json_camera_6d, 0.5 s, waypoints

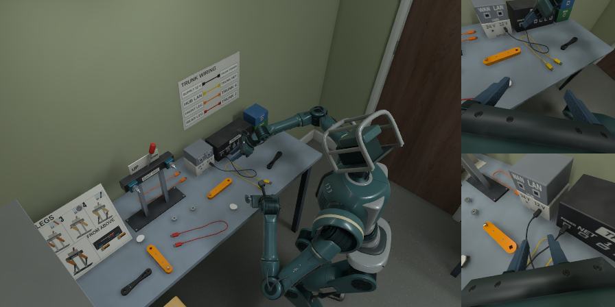R 11 13 1904, -69 55 47, -7 -70 71, 37. L 131 197 1650, -12 -7 99, 99 0 12, 110. Base. Camera 1443, -1 -71 -70
{"right": {"position": [0.011, 0.013, 1.904], "rotation": [-0.717, -0.457, -0.527, -0.073, -0.702, 0.708], "gripper": 0.037}, "left": {"position": [0.131, 0.197, 1.650], "rotation": [0.004, -0.998, -0.070, 0.993, -0.005, 0.116], "gripper": 0.110}, "base": [0.000, 0.000, 0.000]}

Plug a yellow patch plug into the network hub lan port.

{"right": {"position": [0.037, 0.040, 1.884], "rotation": [-0.606, -0.207, -0.768, -0.562, -0.572, 0.598], "gripper": 0.043}, "left": {"position": [0.131, 0.197, 1.650], "rotation": [0.003, -0.998, -0.070, 0.993, -0.005, 0.116], "gripper": 0.110}, "base": [0.000, 0.000, 0.000]}
